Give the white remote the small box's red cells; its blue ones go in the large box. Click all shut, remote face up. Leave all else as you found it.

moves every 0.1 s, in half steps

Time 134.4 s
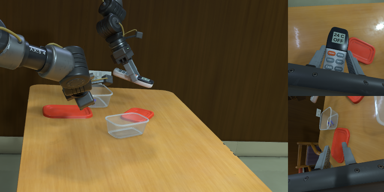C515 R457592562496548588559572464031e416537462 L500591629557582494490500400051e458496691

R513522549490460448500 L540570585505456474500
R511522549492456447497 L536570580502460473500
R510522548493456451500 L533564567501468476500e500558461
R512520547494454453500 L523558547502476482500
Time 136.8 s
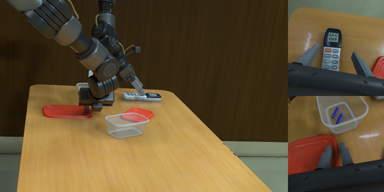C515 R461612593477564574596500529023e439524511 L505604644566574512511507401084e457506687

L500500457515552533505
R502502499500500500495 L501504454513556533500
L499504455511558532505
R499502498500500500495 L499502455507560529500
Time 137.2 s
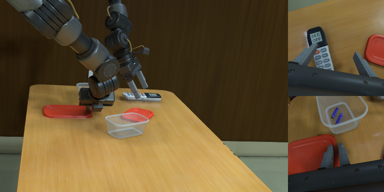C515 R461612593477564574596500529014e439524511 L505604635551586498470515406094e461500686

L499502455506560526505
R499504498497500499497 L501500454502562521500e532478477
L500500452497564519504e530480477
L500498452493564516500e526484479
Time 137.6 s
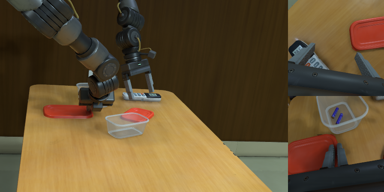C515 R461612593478564573596500529008e439524511 L505605625532593481431509429103e467495682

L501498454490564513503e523488478
L501498454488562509500
L499498455486562508500
L499498453483564507500
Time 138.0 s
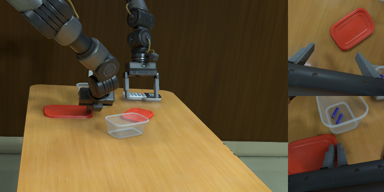C515 R461612593478564573596500529008e439524511 L505604616512592463406499466106e472494676

L499498455483562505504
L501496454479562502500
L498494458477558501500
L499494460476554499500
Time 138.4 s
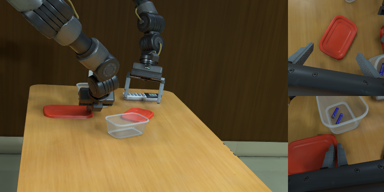C515 R461612593478564573596500529008e439524511 L505604607491586450401496510110e478495667

L499496466478544498500
L501498476482530498500
L499500486488518498500
hold
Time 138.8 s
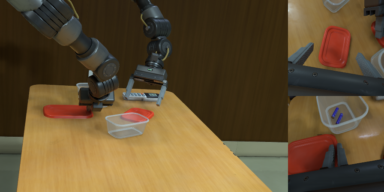C515 R461612593478564573596500529008e439524511 L505603601479579443406500535110e480497660

L499500498
L500500500500500500500
hold
R499494496498502501500
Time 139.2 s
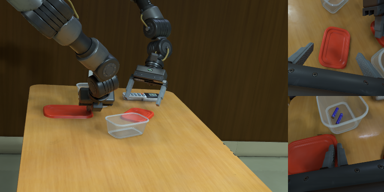C515 R461612593478564573596500529008e439524511 L505603601479579443407500536110e480497660

R495478493496506501500
R488462485492514501500
R478452472486526501500e493512391
R472448462481536501500e477522389 L499498498
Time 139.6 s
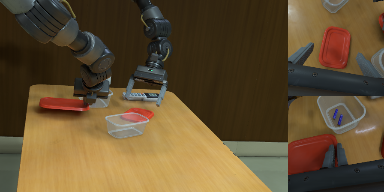C515 R458604589487570571599503516008e439525496 L505603601478579443406500535110e480497660

R468448459481548501500
R467452461481558501500
R470464473485564500500
R475474486488566496500
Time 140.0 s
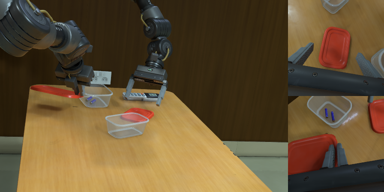C515 R452595582515578561596502474008e431530478 L505603601478579443406500535110e480497660

R482488503493566494500
R489496515499566492500
R494500528504564490500
R500500537507560486500
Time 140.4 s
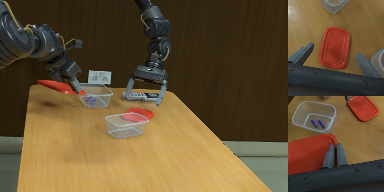C515 R450594585544576547575498434008e421540482 L505603601479579443406500535110e480497660

R503500544509558486500
R508500553513556484500
R512500551515548483500
R512496540511534485500
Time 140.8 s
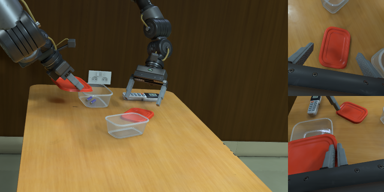C515 R451594595566567533546499411008e424539502 L505603601479579443406500535110e480497660

R509496527508520488500
R505496513504510494500
hold
hold
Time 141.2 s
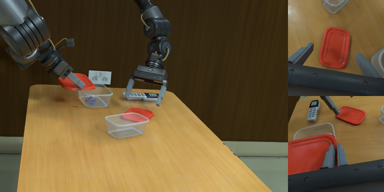C515 R452593597570564530539500408008e425538511 L505603601479579443406500535110e480497660

hold
hold
R500498500e509500501 L500498500e503498503
Re513504501 Le503500507
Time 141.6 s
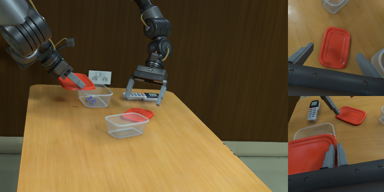C515 R452593597571564530540500408008e425538511 L505603601479579443406500535110e481497660

Re515508500 L500498500e503502512
Re518512502 Le501506514
Re520514503 Le502508516
Re523516504 Le501508519
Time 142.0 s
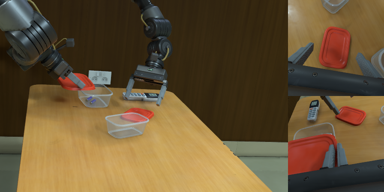C515 R452593597570564530540500408008e429540511 L505603601479579443406500535110e481498662

Re526516505 Le501510519
Re526516507 Le501512519
Re527516509 Le500512517
Re525514509 Le500512517
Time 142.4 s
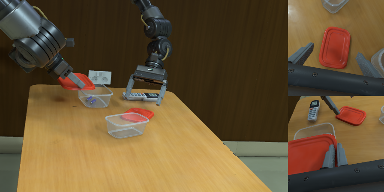C515 R452593597570564530540500408008e434543512 L505603601479579443406500535110e481501666

Re523512508 Le500512515
Re520510507 Le498512512
Re516510507 L500500500e497512510
R500500500e513508506 Le499510507
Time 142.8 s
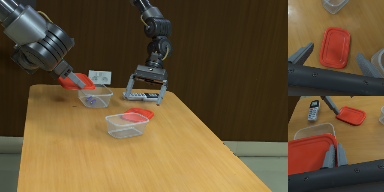C515 R452593597570564530540500408008e438546514 L505603601479579443406500535110e481503669

Re510506504 L500502500e500508504
R500502500 Le503506501
hold
R500500500
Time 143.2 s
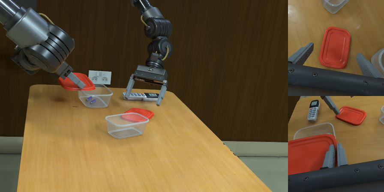C515 R452593597570564530540500408008e440547514 L505603601478579443406500535110e481504670

hold
hold
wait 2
Re503498492
hold
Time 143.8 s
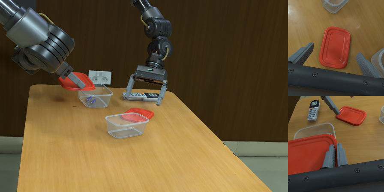C515 R452593597571564530540500408008e440547514 L505603601479579443406500535110e481504670

Re505498485
R505500502
R523502508497500499500
R542504520495500498500
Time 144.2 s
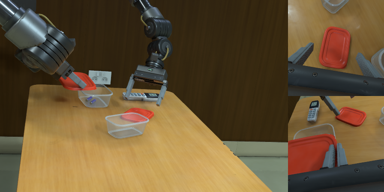C515 R454593598571564530539499408008e439548512 L505603601479579443406500535110e481504670

R563506529493500499500
R570510530493500499500
R559518524495500498500
R536522516497500497500e491506514
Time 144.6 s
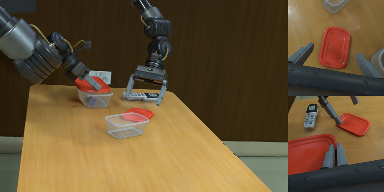C515 R467596604572565526539494408008e432556513 L505603601479579443406500535110e481504670

R518524508e500498506
R505518502
hold
hold
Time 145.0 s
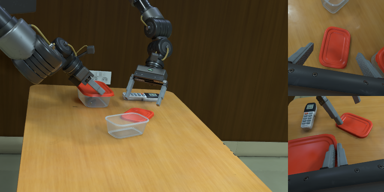C515 R469599605572564525539493408008e432555514 L505603601479579443406500535110e481504670

hold
R500502500500500500507
hold
hold
hold
